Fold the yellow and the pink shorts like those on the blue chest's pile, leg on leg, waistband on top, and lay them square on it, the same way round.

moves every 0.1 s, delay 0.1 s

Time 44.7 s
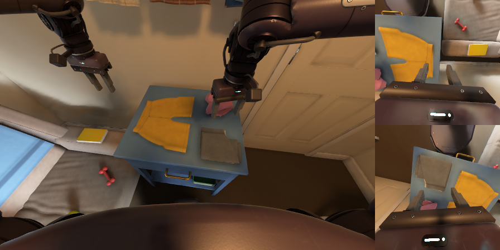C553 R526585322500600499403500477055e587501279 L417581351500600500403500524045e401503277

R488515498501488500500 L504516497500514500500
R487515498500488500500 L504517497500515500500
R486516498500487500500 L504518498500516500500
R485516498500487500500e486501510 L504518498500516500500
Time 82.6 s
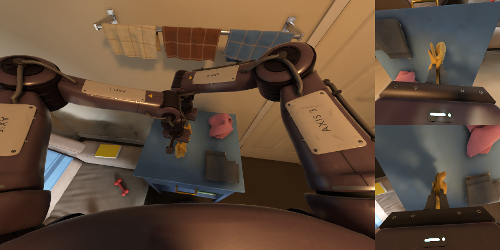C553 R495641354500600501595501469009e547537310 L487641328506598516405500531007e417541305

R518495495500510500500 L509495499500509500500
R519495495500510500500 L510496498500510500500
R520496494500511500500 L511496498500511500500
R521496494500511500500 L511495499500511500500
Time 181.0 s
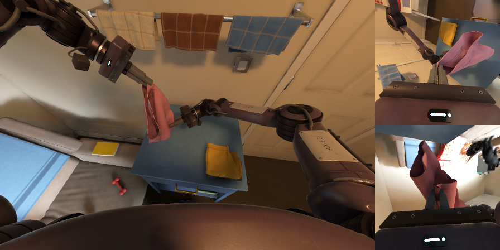C553 R473626344409517461539500408009e575573305 L466563337571571501429571499002e378539276

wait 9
R503498498501501499500
R505497498501502497500 L500499499501501500500
R506497499501502496500 L500500500
R507497500502502495500 L499500501501500500500
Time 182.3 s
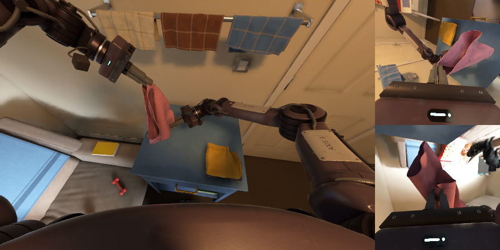C553 R474625344409520463538500407009e578571304 L466563337571571501429571500002e378539276

R508498500502503495500 L499500502501500499500
R508498501502503495500e506487500 L499500502502501499500
R509498501502503494500 L499500502
R510497502502503494500 L498500503501501500500
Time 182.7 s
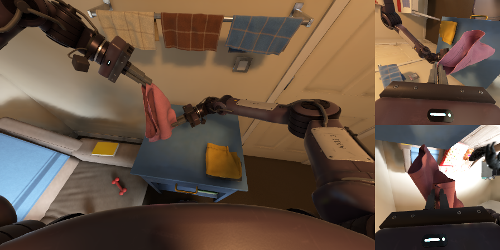C553 R477625344410528468534499406009e582565304 L465564339571570502430571502002e378539276

R511498502502503494500 L498501503502501500500
R511497501503503493500 L499501504502501500500
R513496502503504492500 L498501505502501499500
R514496503503504492500 L498501505502501499500
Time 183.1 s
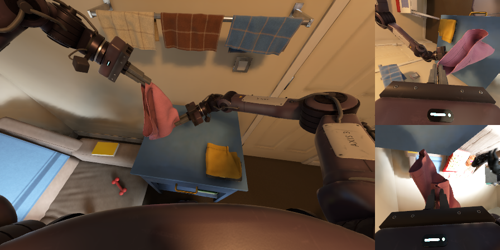C553 R482624346412540474528500404009e587558303 L464564342572569503431572505002e378539276

R516495503503504492500 L497502505502501499500
R516494503503504492500 L498502506502501500500
R517494503503504492500 L498503506502501500500
R518492503503504492500 L498503507503501499500
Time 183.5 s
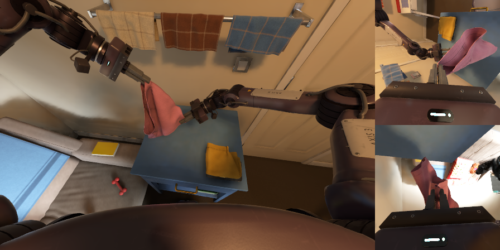C553 R488622347416550481522501403009e591551301 L463565344572569503431572508002e379540277

R519490503503504491500 L497503508503501499500
R520489503503504491500 L496503507502501499500
R520488503503504491500 L497503507502501499500
R521486504503505490500e505478493 L497504509503501500500
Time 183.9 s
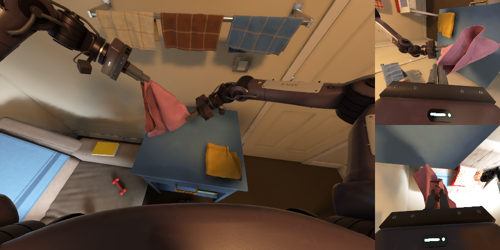C553 R496618350422562489516503401009e596543297 L461567348574567504433573512002e379540278

R521483504503505490500e503477493 L498504509503501500500
R521481504503505490500e503478492 L497503509502501499500
R519480504503505490500e502478492 L497504509502501499500
R518479504504505490500 L497504510503501499500
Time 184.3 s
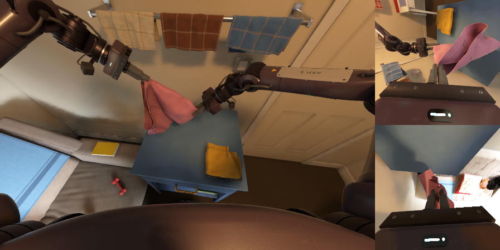C553 R505611352432573498509505401009e598533292 L459569353574567505433573516002e381540280

R517477505504504490500 L496504510503501499500
R515476504503504491500 L496505510503501500500
R513475505503505491500 L497505510503501500500
R511476506503505490500 L497505510502501499500
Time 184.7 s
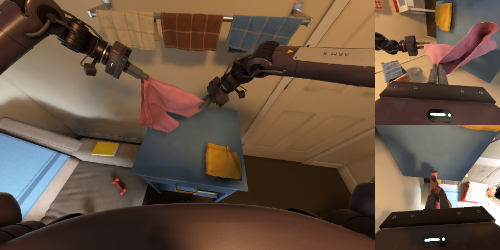C553 R512601354443582507503510401009e598524289 L458572358575566507434573520002e382540282

R508476506503505490500 L497505510502501499500
R506476506503505490500 L496505511503501499500
R505477506503504491500 L496505510503501499500
R504478506503504491500e481479500 L497505510502501500500
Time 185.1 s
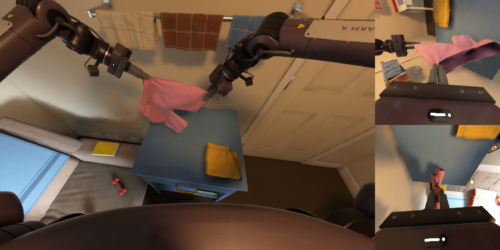C553 R515590358457589515497515401009e593516287 L456574364576564508436573524002e384541284

R502479506504505491500 L497505510502501500500
R501481507504505491500 L497504510503501499500
R500483507503504491500 L497505510503501499500
R499483508503504492500 L497505510502501500500
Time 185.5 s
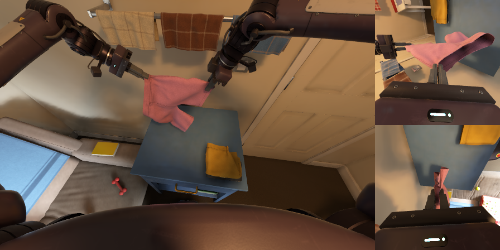C553 R516581362472593522492521403009e585508287 L454577369577563509437573528002e387541287

R498485508503504492500 L498505509502501500500
R498487507503504492500 L498504509502501499500
R498489506503504493500 L498504508502501499500
R498489507503504493500 L498505508502501500500
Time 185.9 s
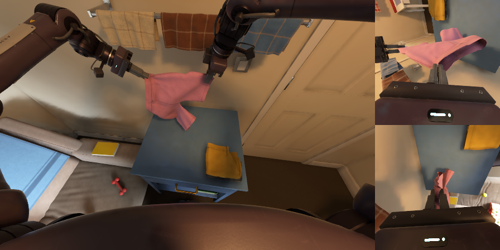C553 R515576365483595527489525404009e576503288 L453579374578562509439573531002e391540290

R498490507502503493500 L499504508502501500500
R497491506502503494500 L499503508502501500500
R498493506502503494500 L499503507502500500500
R498494506502503494500 L499504505502500500500
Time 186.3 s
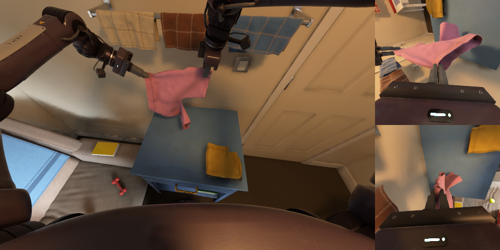C553 R513572369494595531487530405009e566500288 L452581378578562509439572534002e394540293

R498494504502503495500 L499504504
R498494504502502496500 L500502505501501499500
R499496504502502496500 L500502504
R500497503502502497500 L501502503501500500500
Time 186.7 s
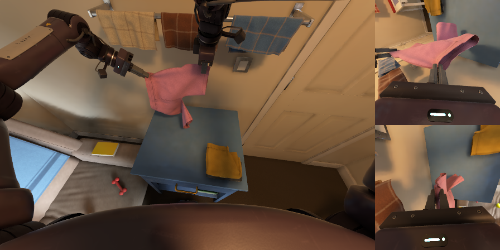C553 R512570371503594533486533407009e558499289 L451583381579561509441572535002e398540295

R500498501501501498500
R501498499
hold
hold
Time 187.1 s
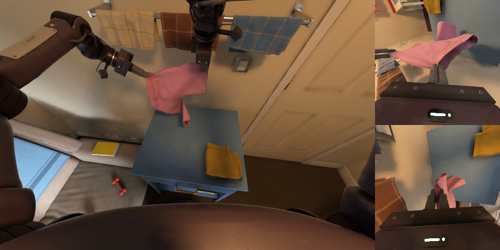C553 R511569372506594534485534407009e556499289 L451584382579561510440572536002e398540295

hold
hold
hold
R502500498 L502500497
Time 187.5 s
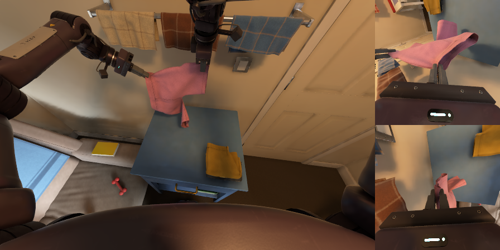C553 R511569372506594534485535407009e556499289 L451584382579561510440572536002e398540295

hold
L502499497
hold
hold
